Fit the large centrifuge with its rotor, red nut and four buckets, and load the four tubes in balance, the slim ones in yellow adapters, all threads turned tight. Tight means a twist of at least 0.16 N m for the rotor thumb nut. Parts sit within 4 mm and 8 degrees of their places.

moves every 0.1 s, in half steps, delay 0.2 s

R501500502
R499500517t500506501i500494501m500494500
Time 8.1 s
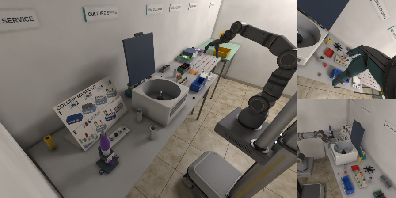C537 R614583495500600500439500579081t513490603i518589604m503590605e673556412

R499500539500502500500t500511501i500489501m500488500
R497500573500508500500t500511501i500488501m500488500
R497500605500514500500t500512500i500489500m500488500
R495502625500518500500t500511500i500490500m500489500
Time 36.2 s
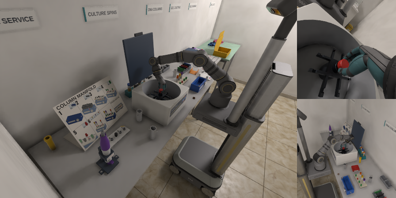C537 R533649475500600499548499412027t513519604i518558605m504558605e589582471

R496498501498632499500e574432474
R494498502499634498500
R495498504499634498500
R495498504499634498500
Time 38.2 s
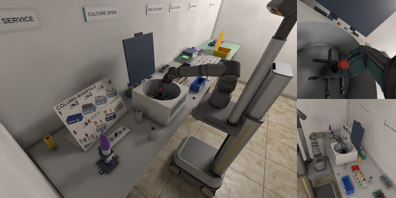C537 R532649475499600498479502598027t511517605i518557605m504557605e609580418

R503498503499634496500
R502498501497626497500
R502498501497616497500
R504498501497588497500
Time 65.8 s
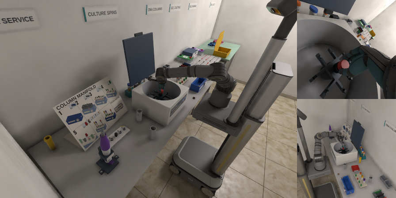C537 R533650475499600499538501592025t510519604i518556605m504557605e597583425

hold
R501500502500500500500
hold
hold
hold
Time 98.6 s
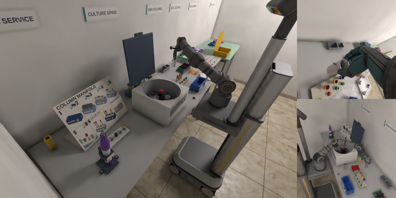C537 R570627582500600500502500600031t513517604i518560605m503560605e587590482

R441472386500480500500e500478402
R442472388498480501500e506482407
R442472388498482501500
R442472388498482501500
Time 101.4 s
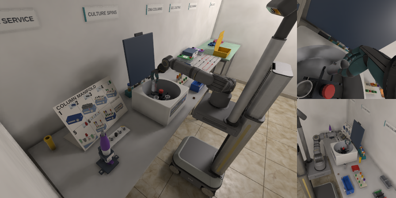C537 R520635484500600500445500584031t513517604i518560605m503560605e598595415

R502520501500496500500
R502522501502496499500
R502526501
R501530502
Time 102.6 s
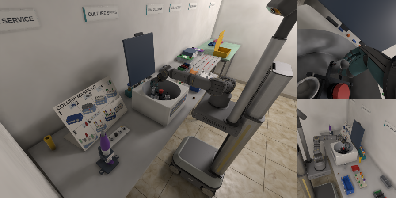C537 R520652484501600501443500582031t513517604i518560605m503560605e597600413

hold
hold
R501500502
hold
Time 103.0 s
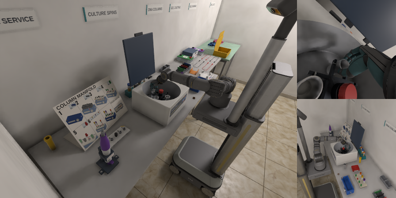C537 R520657484501600501443500582031t513517604i518560605m503560605e597601413

hold
Rt501508499i500494499m500496499
Rt500500501i500499500m500499500
Rt500499500i500501500m500501500
Rt500499500i500502500m500502500
Rt500499499i500503500m500503500
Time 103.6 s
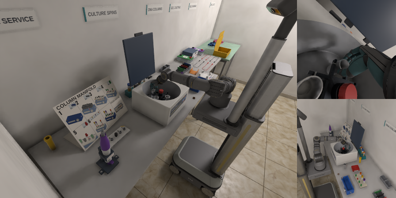C537 R520657484501600501443500582033t513515605i518561606m503560606e597601413

Rt500498500i500503500m500503500
R501500502t500492500i500508500m500509500
Rt500494500
hold
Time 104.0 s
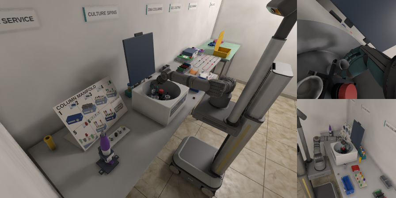C537 R520657484501600501443500582038t513513605i518564606m503563606e597601413

hold
Rm501501500
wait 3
R501492502
R501480502
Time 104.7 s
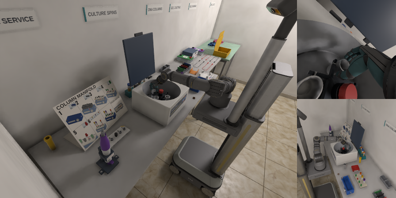C537 R520657484501600501443500582050t513508604i518570606m504571606e596601413

R501460502
R503442503499498498500
R517426509499492498500e516464504
R540418522500482500500e531442506
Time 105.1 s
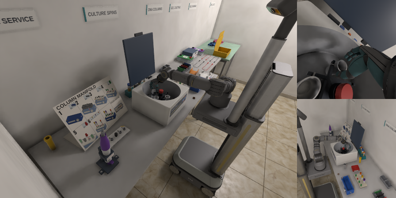C537 R520653484501600501443500582050t513508604i518570606m504571606e597600413

R568428534498472501500e547422509
R588454545498464501500
R600480550500458500500
R603496553500456500500
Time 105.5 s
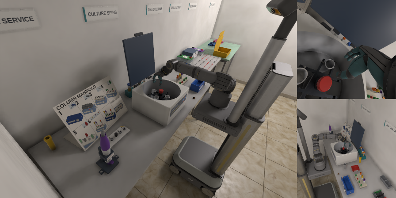C537 R527640487501600500434500575050t513508604i518570606m504571606e602591414

R605500552500456500500e569402563
R605502552499456498500
R605502551501456498500
R605502551499456498500
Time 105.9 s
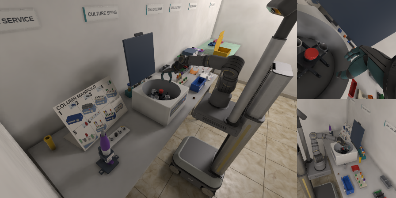C537 R543639495500600500419500558050t513508604i518570606m504571606e613573423

R603506551500456500500
R603510551500456500500
R598526548500454500500
R590544544499454498500
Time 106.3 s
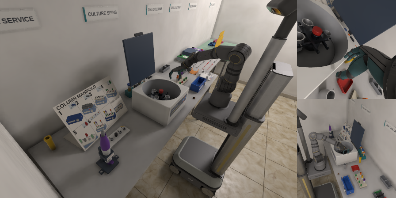C537 R563639504500600500405500531050t513508604i518570606m504571606e624561436

R573568537499458498500
R554588528499464498500
R534590517502474499500
R517578509502484499500
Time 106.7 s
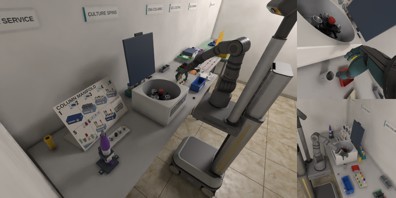C537 R577646511500600499400500508050t513508604i518570606m504571606e630556452

R505552503
R500526500
hold
hold
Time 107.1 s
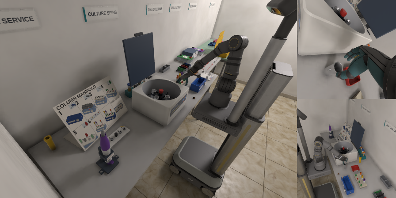C537 R582660513500600500400500496050t513508604i518570606m504571606e639557473

hold
R501520502t500501500m500499500
R501540502
R500550500
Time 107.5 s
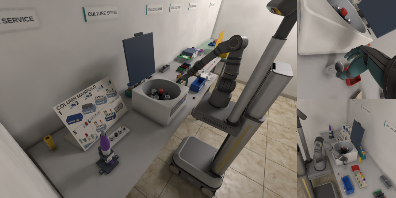C537 R582661513500600500400500496050t513508604i518570606m504571606e640557474

R500542500
R500526500
hold
hold
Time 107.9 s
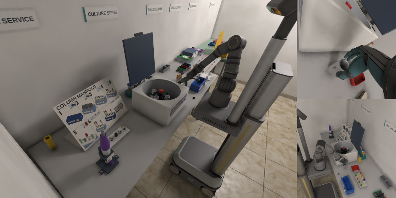C537 R582669513500600500400500496049t513508604i518570606m504570606e644560483

hold
Rt500503500i500498500m500497500
Rt500505500i500495500m500495500
Rm500494500
Rt499505500i500495500m500494500
Rt499504500i500495500m500494500
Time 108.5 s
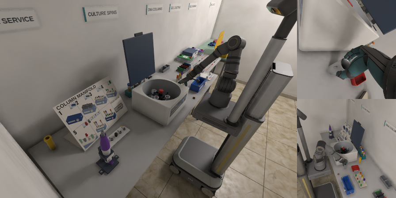C537 R582669513500600500400500496045t513510604i518569606m504568606e645561485

Rt500504500i500494500m500494500
Rt500504500i500494500m500494500
Rt500499500i500494500m500499499
Rt500502500i500498500m500498499
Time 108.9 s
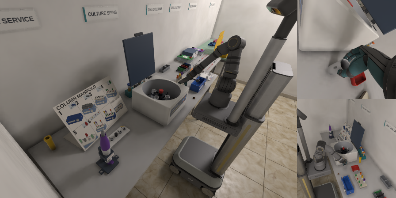C537 R582669513500600500400500496036t513514604i518563606m504562606e645561485

Rt501510498i499495498m500496498
Rt501517497i499493498m500494499
Rt501513498i499494499m500495499
R498496501i500493499
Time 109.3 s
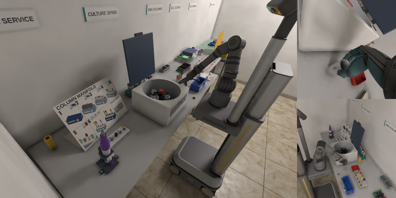C537 R582669513500600500400500496033t513514605i518559606m504560605e645561485

R498476501m500494498
R499452502
R501418502t500512498
R501394502t500513498i499492498
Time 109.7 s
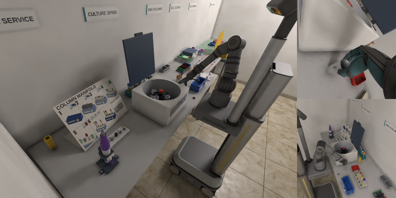C537 R582668513500600500400500496032t513516604i518559606m503560606e645561484

R501376502500498500500t500515497e416484350
R498368499498496501500t500516496i499490497m501493498
R493364498498496501500t501517496
R485366492498496501500
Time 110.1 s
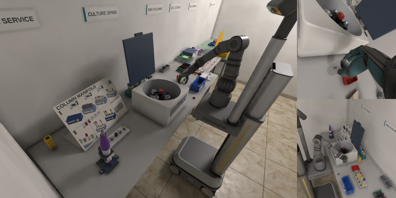C537 R582652513500600500400500496031t513516605i518559605m503560605e634556463

R467376480500496500500e470520427
R446388466500496500500
R421414450498496501500
R403442441498496501500
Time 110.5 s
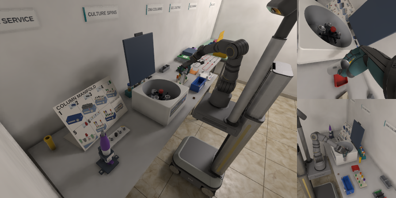C537 R580629512500600500400500494031t513516604i518559605m504560605e624559445

R392472432498496501500
R390490430
R392512430501496502500
R397534434499496502500
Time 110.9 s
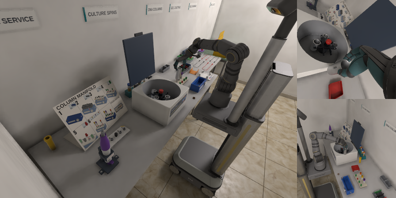C537 R567618503501600500400501492031t513516604i518559605m504560605e622562437

R416564448499496502500
R439586464
R467586480
R488570493
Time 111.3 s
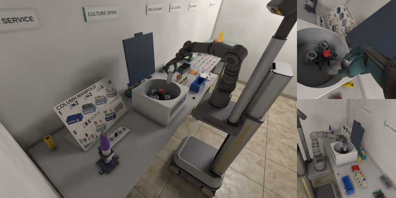C537 R546622490500600499401500489031t513516604i518559605m504560606e619563435

R498542501
hold
hold
hold
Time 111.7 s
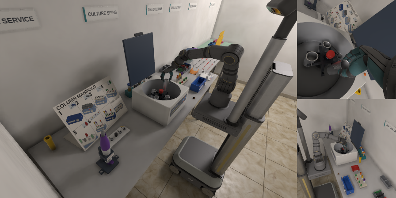C537 R542634487500600499401500489031t513516604i518559605m504560605e617563438

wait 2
R498506501502498499500
R498514499501496498500
R496520499503494497500
R498522501503494497500
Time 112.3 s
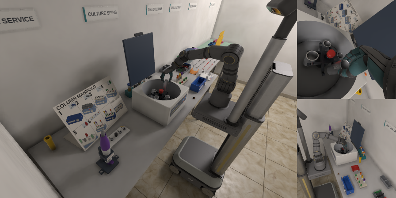C537 R542636487500600499401500489031t513516604i518559605m504560605e617563438

R498526501
R501532502
R501540502
R501546502
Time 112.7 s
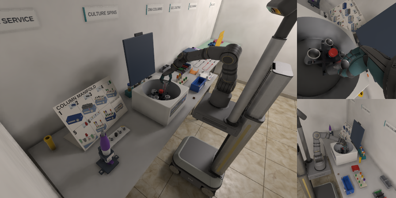C537 R541640486501600501401501485031t513516604i518559605m504560605e615563439

R501552502
R501554502
R501548502
R501540502
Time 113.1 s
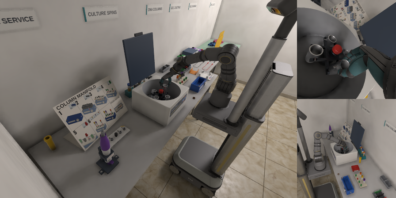C537 R541648486501600501401502485031t513516604i518559605m504560605e612564441

R501530502
R501524502
hold
hold
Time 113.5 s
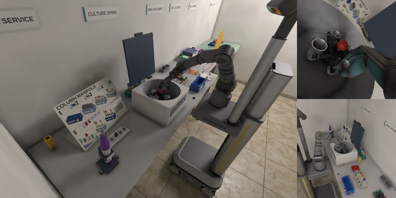C537 R541656486501600501401502485031t513516604i518559605m504560605e608566442

R501500502
hold
hold
Rt500513498i500493499m500495499
Rt500504500i500498500m500498500
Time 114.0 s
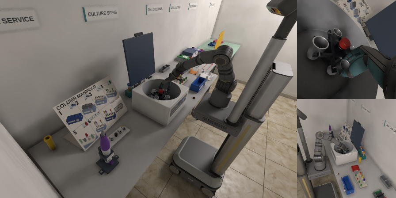C537 R541658486501600501401501485031t513516604i518559605m504560605e607567442

Rt500499500i500501500m500501500
Rt500499500i500501500m500501500
Rt500498500i500502500m500502500
Rt500498500i500502500m500503500
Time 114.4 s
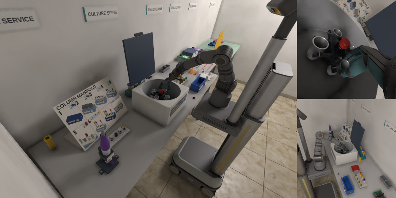C537 R541658486501600501401501485034t512514605i518560606m503561606e607567442

Rt500495500i500507500m500507500
Rt500493500i500509500m500509500
Rt500495500
Rt500498500m500504499
hold
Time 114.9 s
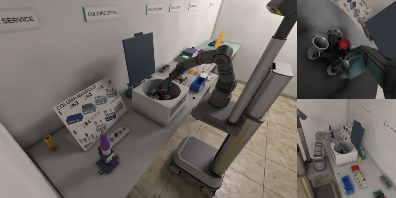C537 R541658486501600501401501485047t512509605i518568606m503569606e607567442

hold
Ri499501500
hold
R501496502
R501486502
R501470502e517492495
R501452502e526488495
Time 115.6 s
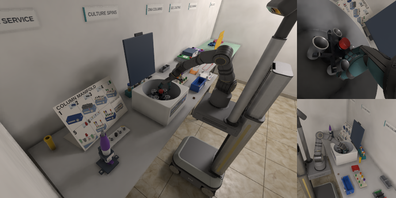C537 R541657486501600501401502485051t512508605i517571606m503571605e607567442

R502440508e530486497
R500432523e524486503
R500430544e512490513
R501436566498500501500e492498523
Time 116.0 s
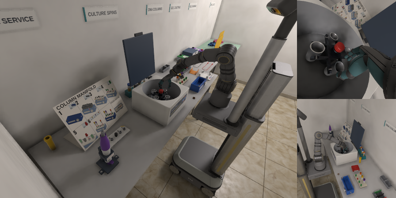C537 R542649487501600501401501485051t512508605i517571606m503571605e611565442

R505446586e477504536
R507460602e462510547
R511472609498500501500e452516556
R512486617e444526564
